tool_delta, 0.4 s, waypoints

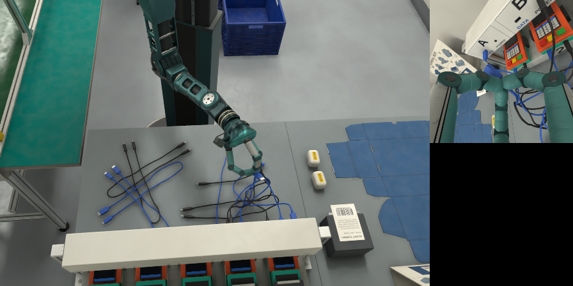R 149 868 436, 42 45 -79, -27 89 36, 1, tips 0 -6 134, 9 5 137, -9 5 137. Base. Camera 1086, 4 85 52, 100 -4 0

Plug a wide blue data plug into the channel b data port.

R531503518481519521499t500504498i489494492m511494492 B500500500
